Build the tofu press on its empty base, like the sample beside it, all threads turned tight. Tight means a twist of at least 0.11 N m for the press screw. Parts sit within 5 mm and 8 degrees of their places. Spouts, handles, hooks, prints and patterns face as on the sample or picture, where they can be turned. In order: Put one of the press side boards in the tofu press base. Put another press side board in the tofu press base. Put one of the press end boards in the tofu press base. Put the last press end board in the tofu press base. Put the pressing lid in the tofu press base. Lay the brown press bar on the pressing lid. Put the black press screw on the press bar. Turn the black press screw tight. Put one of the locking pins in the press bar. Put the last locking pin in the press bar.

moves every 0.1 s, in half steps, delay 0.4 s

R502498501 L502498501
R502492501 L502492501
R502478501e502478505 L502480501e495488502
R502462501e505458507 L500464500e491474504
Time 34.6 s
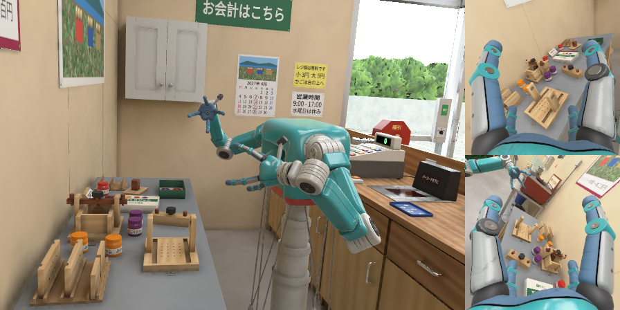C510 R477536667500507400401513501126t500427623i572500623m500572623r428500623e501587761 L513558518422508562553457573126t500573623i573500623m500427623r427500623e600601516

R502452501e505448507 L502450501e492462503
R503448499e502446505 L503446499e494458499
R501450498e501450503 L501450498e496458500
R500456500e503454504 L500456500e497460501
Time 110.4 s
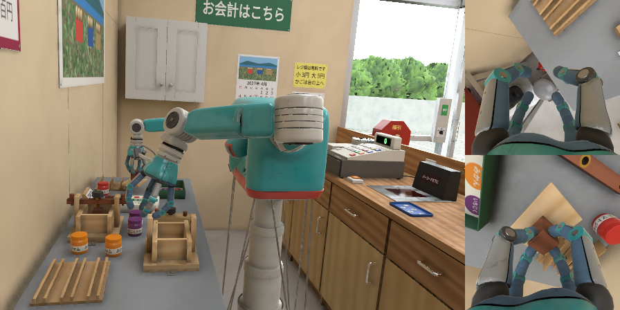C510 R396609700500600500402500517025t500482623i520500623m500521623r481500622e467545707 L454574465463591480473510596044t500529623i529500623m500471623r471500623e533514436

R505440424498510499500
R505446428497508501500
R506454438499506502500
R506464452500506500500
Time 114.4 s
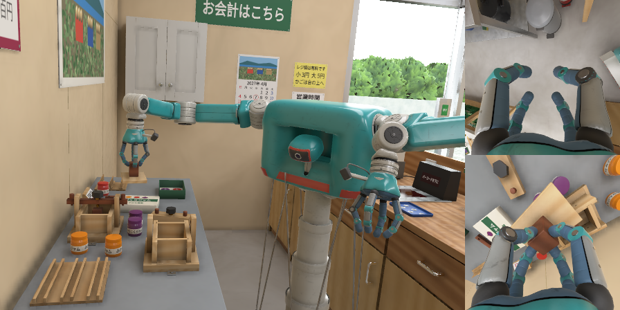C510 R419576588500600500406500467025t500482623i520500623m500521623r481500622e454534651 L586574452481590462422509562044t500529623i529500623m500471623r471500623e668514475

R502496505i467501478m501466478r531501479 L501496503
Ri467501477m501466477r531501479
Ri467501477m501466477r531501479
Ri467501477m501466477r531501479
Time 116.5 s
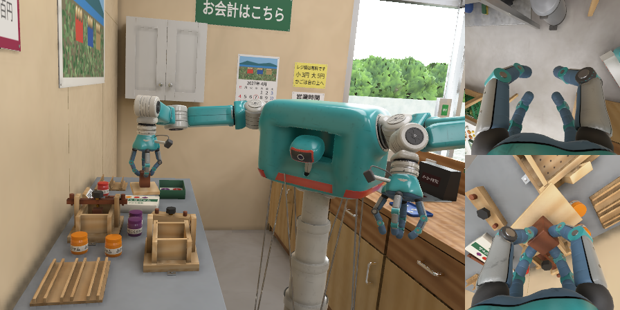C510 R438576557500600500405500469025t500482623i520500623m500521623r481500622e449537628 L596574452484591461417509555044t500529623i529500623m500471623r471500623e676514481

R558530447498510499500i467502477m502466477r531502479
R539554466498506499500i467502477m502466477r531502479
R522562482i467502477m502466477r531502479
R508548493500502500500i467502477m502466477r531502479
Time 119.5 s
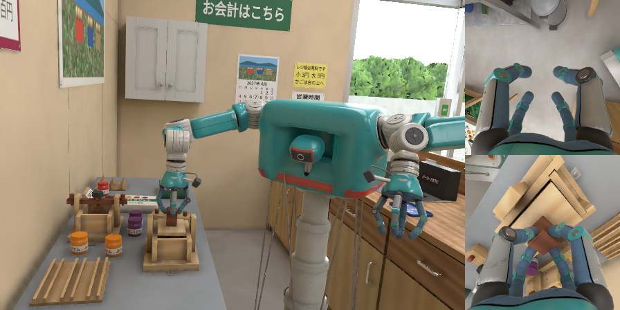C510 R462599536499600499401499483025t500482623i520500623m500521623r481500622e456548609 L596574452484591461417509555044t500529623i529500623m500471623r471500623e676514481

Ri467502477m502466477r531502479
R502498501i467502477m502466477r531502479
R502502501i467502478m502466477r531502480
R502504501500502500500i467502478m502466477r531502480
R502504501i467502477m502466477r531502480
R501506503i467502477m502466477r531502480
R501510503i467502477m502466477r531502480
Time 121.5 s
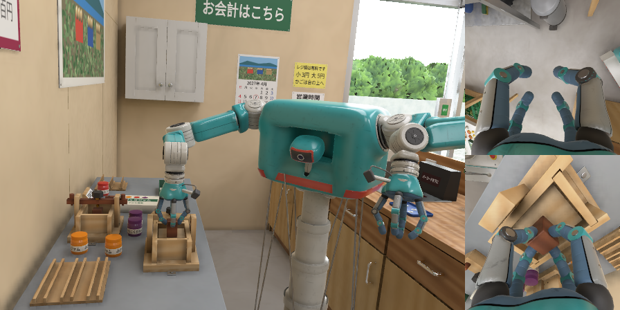C510 R463609536500600501401501483025t500482623i520500623m500521623r481500623e457551607 L596574452484591461417509555044t500529623i529500623m500471623r471500623e676514481

R501500503i467502477m503466477r531503480
Rt501523486i467502477m503466477r531503480
Rt501523486i467502477m503466476r531503480
Rt500514493i480502489m502479489r519502490
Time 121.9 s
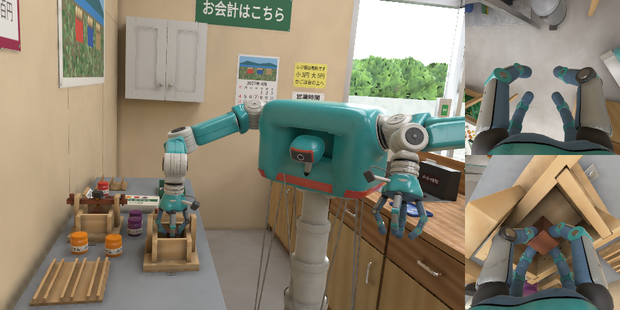C510 R463616536500600501401500483025t500482623i520500623m500521623r481500622e459556607 L596574452484591461417509555044t500529623i529500623m500471623r471500623e676514481

Rt500501499i498500499m500498499r502500499
R500496500t500499500i501500500m500501500r499500500
Rt500498500i502500500m500502500r498500500
R502494501t500497500i503500500m500503500r497500500
R501492503t500497500m500503500r497500500
R499482502i502500500
R502464501t500498500i501500500m500501500
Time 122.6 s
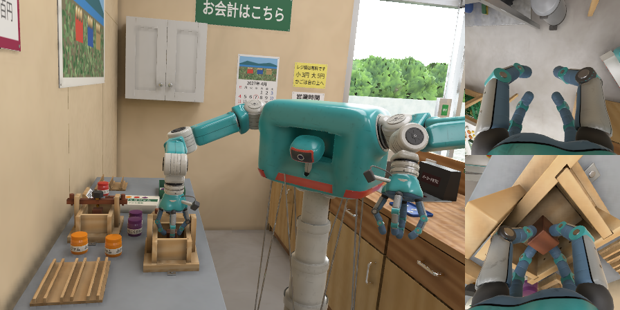C510 R463616536500600501401500483030t500480623i522500623m500523623r479500623e459556607 L596574452484591461417509555044t500529623i529500623m500471623r471500623e676514481

R502442501t500498500
R502422501m500499500
R498414513496498503500
R492420534490494506500r499500500e473458545
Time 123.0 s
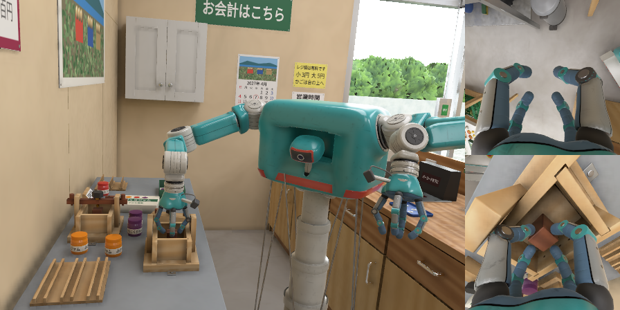C510 R462614536500600501401500483035t500477623i525500623m500526623r476500623e459555608 L596574452484591461417509555044t500529623i529500623m500471623r471500623e676514481

R485440557486492511500
R478468579483488516500
R472492591480486521500
R469502596481486524500
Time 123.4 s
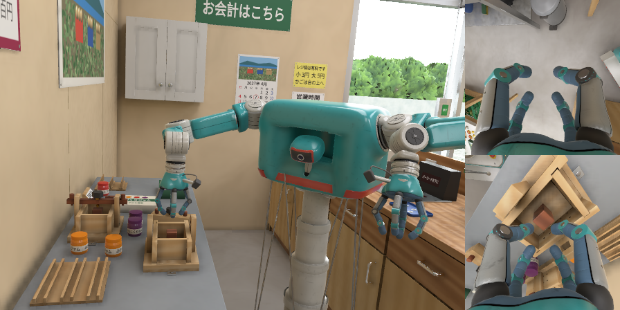C510 R462598538498600499402498482037t500475623i525500623m500525623r476500623e456549609 L597574452484591461417509555044t500529623i529500623m500471623r471500623e676514481

R471506602486484527500
R470508604490484529500
R471510602495486527500
R469508601505488521500
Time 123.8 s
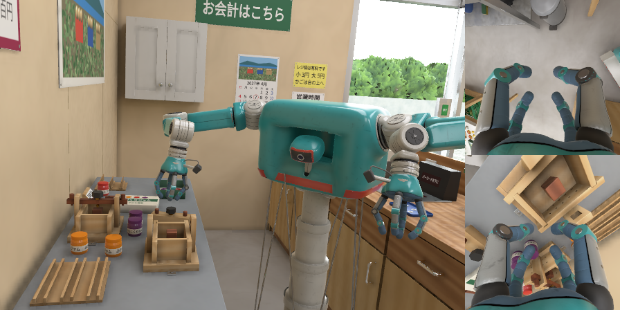C510 R456592554486598484405482475036t500475623i525500623m500525623r475500623e450543630 L596574452484591461417509555044t500529623i529500623m500471623r471500623e676514481

R467508600513488513500
R467508600515488510500
R469510601516488508500
R467510600518488509500
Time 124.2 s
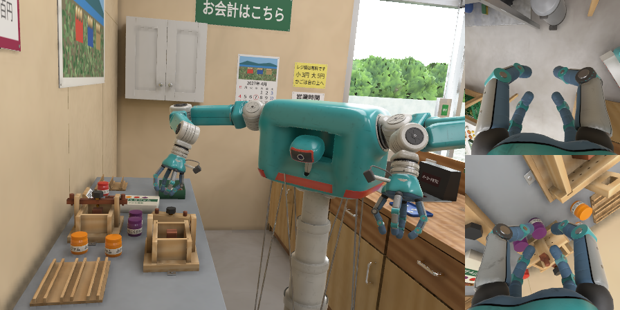C510 R449595576469592476414462466036t500475623i525500623m500525623r475500623e452537657 L596574452484591461417509555044t500529623i529500623m500471623r471500623e676514481

R467508600519488507500
R467508600520488505500
R467508602520488505500
R467508602518488505500
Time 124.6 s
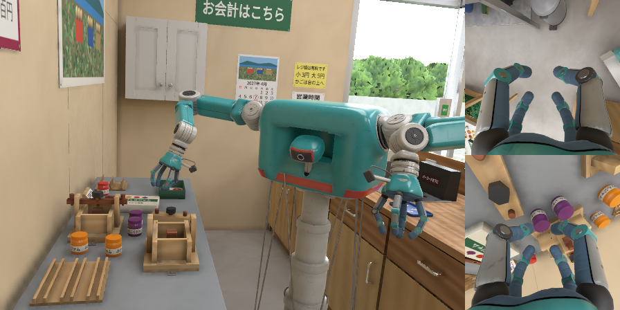C510 R442597598464592484421460454036t500475623i525500623m500525623r475500623e458524673 L596574452484591461417509555044t500529623i529500623m500471623r471500623e676514481

R467508602519488503500
R466508599519488498500
R466508599518488491500
R466508599516486481500
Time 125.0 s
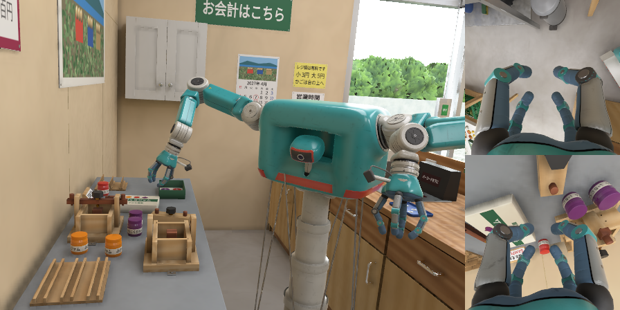C510 R434599620461592493427464442036t500475623i525500623m500525623r475500623e466510682 L596574452484591461417509555044t500529623i529500623m500471623r471500623e676514481

R465508601514486473500
R466508599508486471500
R465510596504486470500
R467514596500484469500
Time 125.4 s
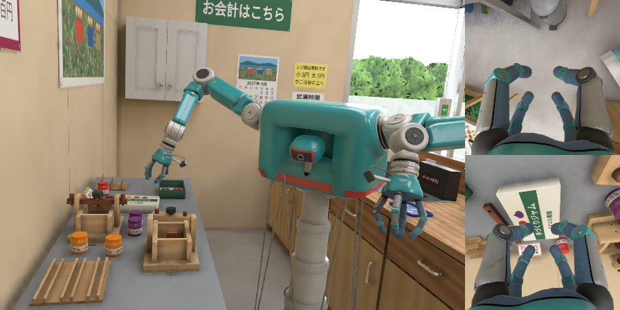C510 R427602642465594502432476431036t500475623i525500623m500525623r475500623e472500684 L597574452484591461417509555044t500529623i529500623m500471623r471500623e676514481

R471528584497484471500
R478550561496488480500
R487562538497492487500
R495554518499496493500
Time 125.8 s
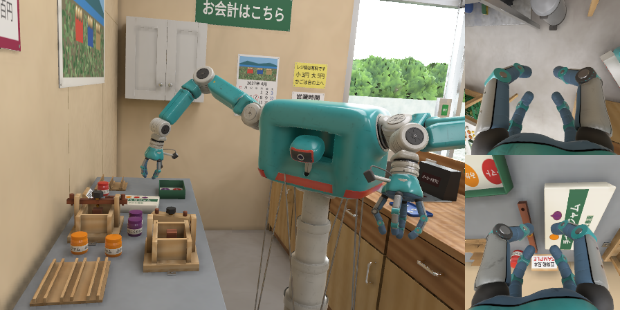C510 R420604663486599504436494423036t500475623i525500623m500525623r475500623e473499684 L597574452484591461417509555044t500529623i529500623m500471623r471500623e676514481

R499530506
R502492501
R502470501
hold
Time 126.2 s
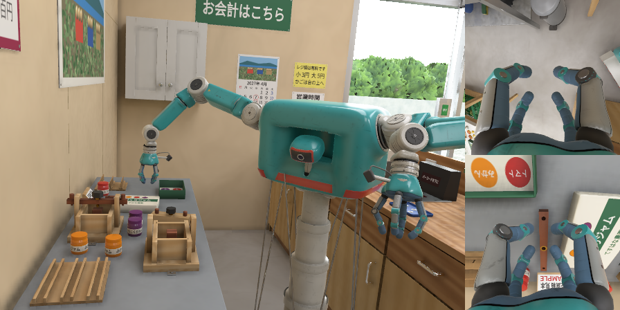C510 R416615674500600500442500419036t500475623i525500623m500525623r475500623e468510684 L596574452484591461417509555044t500529623i529500623m500471623r471500623e676514481

hold
R500498500
hold
R500502500t500496500i504500500m500504500r496500500
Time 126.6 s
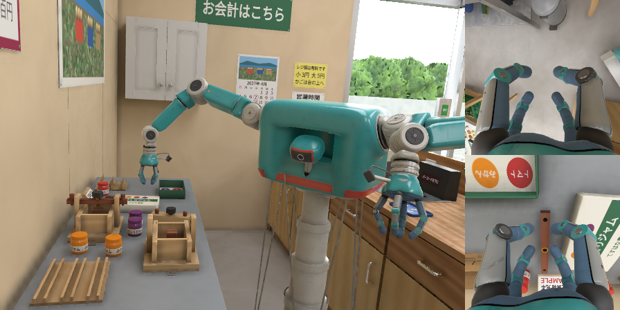C510 R416614675500600500442500419036t500475623i525500623m500525623r475500623e468511684 L597574452484591461417509555044t500529623i529500623m500471623r471500623e676514481

R497518496
R498534495i504500500m500504500
R499544493
R500548496
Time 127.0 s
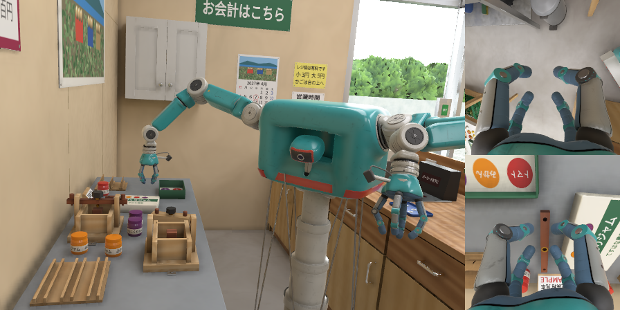C510 R416614675500600500442500419037t500475623i525500623m500525623r475500623e468511684 L597574452484591461417509555044t500529623i529500623m500471623r471500623e676514481

R501548498
R499544502
R500536500e489528490
R500522500
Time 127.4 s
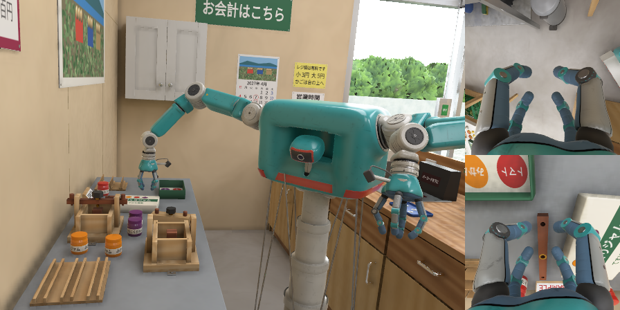C510 R416622673500600500442500419044t500471623i529500623m500529623r471500623e466516684 L596574452484591461417509555044t500529623i529500623m500471623r471500623e676514481

R500508500
hold
hold
hold
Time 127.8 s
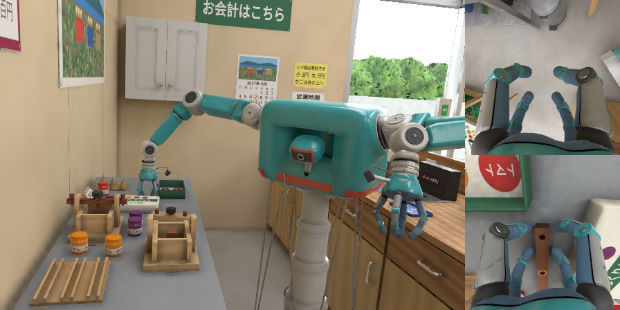C510 R415631673500600500442500419045t500471623i529500623m500529623r471500623e464524682 L596574452484591461417509555044t500529623i529500623m500471623r471500623e676514481

R500498500t500506500i495500500m500495500r505500500
R500500500
Rt500506500i495500500m500495500r505500500
Rt500506500i495500500m500495500r505500500
Rt500506500i495500500m500495500r505500500
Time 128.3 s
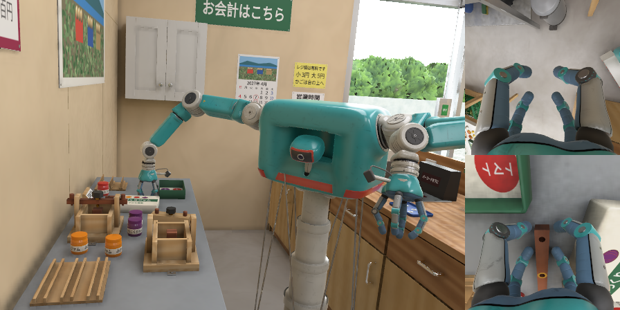C510 R416632673500600500442500419044t500471623i529500623m500529623r471500623e464525682 L597574452484591461417509555044t500529623i529500623m500471623r471500623e676514481

Rt500504500i495500500m500495500r505500500
Rt500500499i500500499m500499500r505500500
Rt500507496i491500496m500491496r508500496
Rt500517492i478500489m500478489r520500489
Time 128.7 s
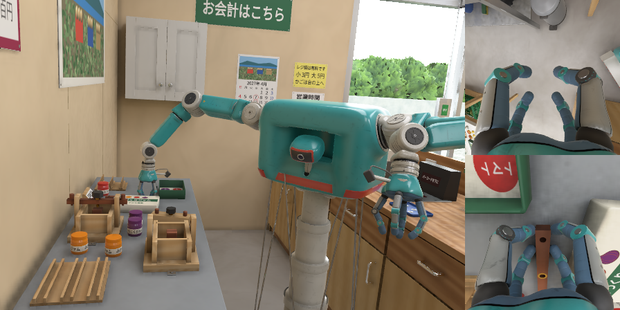C510 R415633673500600500442500419031t500479624i524500623m500523623r477500623e463525682 L597574452484591461417509555044t500529623i529500623m500471623r471500623e676514481

Rt500524486i467500480m500468479r530500480
Rt500524485i467500478m500467477r531500479
Rm500467478
R499494502t500523486i468500479
R499488502
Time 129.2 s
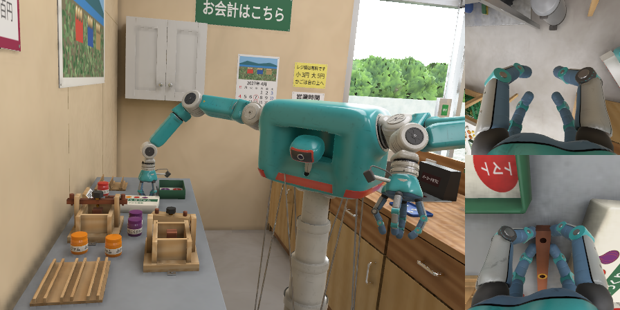C510 R416633673500600500442500419025t500482623i521500623m500520623r481500622e463525682 L596574452484591461417509555044t500529623i529500623m500471623r471500623e676514481

R500472500
R503454499
R500432500
R500416500
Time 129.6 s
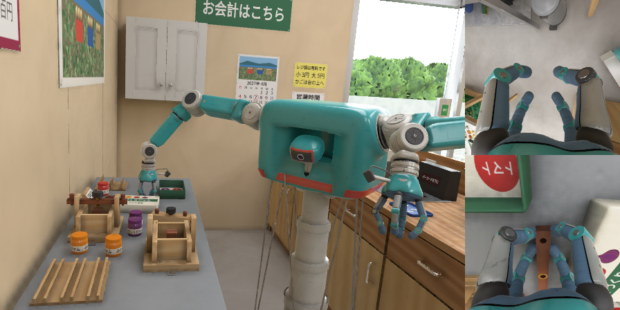C510 R415632673500600500442500419024t500483622i520500622m500520623r482500622e463525682 L596574452484591461417509555044t500529623i529500623m500471623r471500623e676514481

R502406492
R501408480
R503426454
R504446430
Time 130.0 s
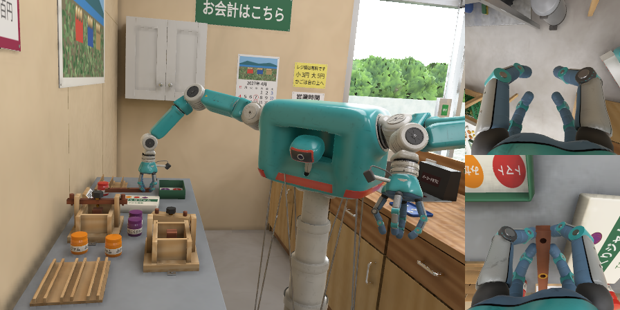C510 R415621673500600500442500419024t500483622i521500622m500520623r482500622e465518683 L596574452484591461417509555044t500529623i529500623m500471623r471500623e676514481

R508466412
R511476403
R516480396497500501500
R522478399
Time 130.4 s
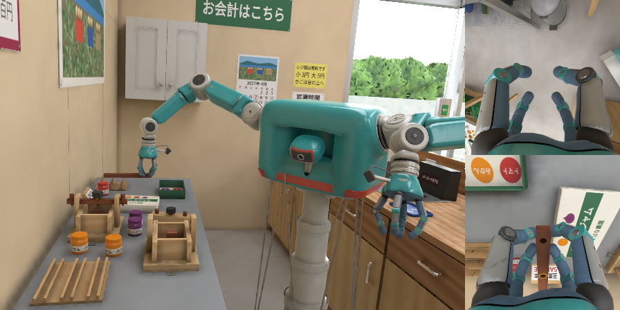C510 R416604666500600500442500419024t500483622i521500622m500520623r482500622e470506684 L597574452484591461417509555044t500529623i529500623m500471623r471500623e676514481

R526478399
R529480403
R533482407
R535482417
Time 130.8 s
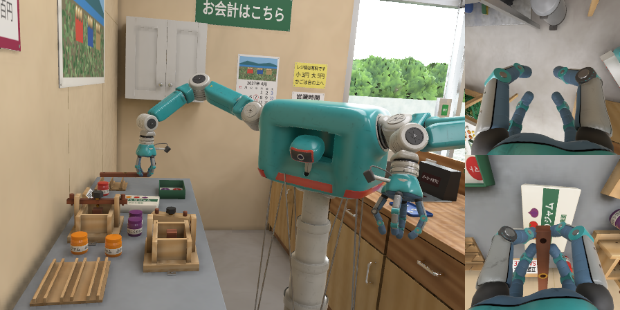C510 R419599645500600500442500419024t500483622i521500622m500520623r482500622e469507683 L596574452484591461417509555044t500529623i529500623m500471623r471500623e676514481

R532482433
R524486452
R514492473m501467478
Rm501467478
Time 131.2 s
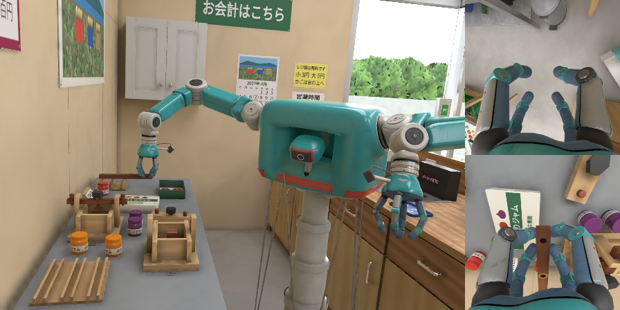C510 R425595624500600500442500418024t500483622i520500622m500520623r482500622e464512680 L596574452484591461417509555044t500529623i529500623m500471623r471500623e676514481

Rt500522487m501467478
Rm501467477
R503498499m501467477
R511494483m501467477
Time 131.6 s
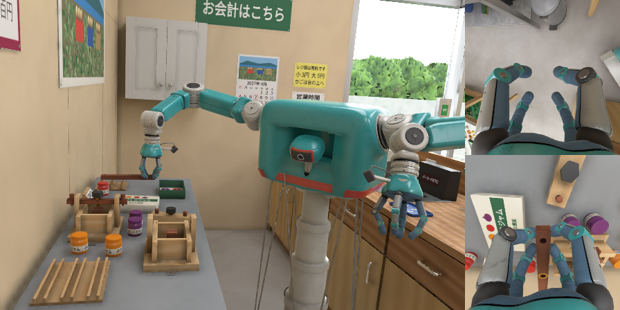C510 R429593615500600500442500418024t500483622i520500622m500520623r482500622e461516676 L596574452484591461417509555044t500529623i529500623m500471623r471500623e676514481

R521490463m501467477
R532486445m502467477r530501480
R544484430m502467477e478518464
R552486423m502467477e474522453
R559492418i468501479m502467477r530501480e472532448
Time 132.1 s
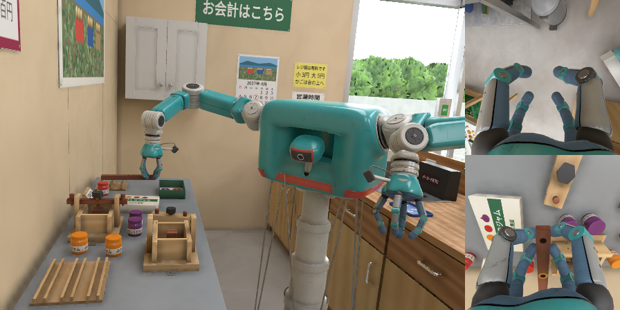C510 R431592613500600500442500418024t500482622i520500622m500520623r482500622e461516676 L596574452484591461417509555044t500529623i529500623m500471623r471500623e676514481

R565498421498500499500i468501479m502467477r530501480e473542442
R568496422i468501479m502467477r530501480e474538436
R571496426m502467477r530501480
R574498428m502467477r530501480
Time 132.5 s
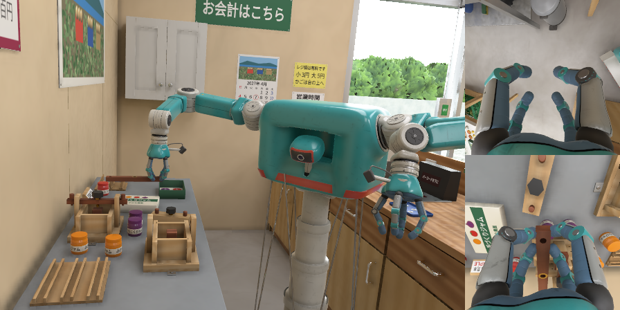C510 R441590598499600501442500418024t500482622i520500622m500520623r482500622e456521668 L597574452484591461417509555044t500529623i529500623m500471623r471500623e676514481

R576498433m502467477r530501480
R580498435i468501478m502467477r530501480
R584496439i468501478m502467477r530501480
R588496441i468501478m502467477r530501480
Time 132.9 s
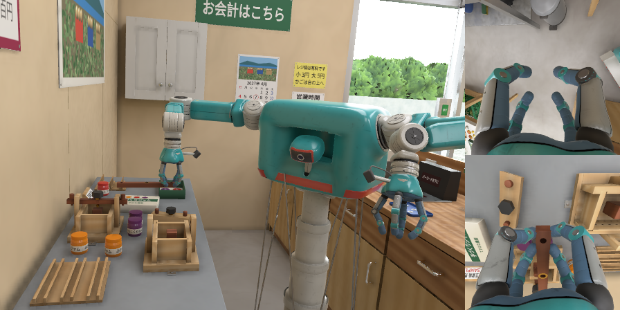C510 R455590581500600500442500418024t500483622i520500622m500520623r482500622e451529655 L596574452484591461417509555044t500529623i529500623m500471623r471500623e676514481

R588498446i468501478m502467477r530501480
R591498452i468501478m502467477r530501480
R593496457499500497500i468501478m502467477r530501480e516512416
R597496459i468501478m502467476r530501480
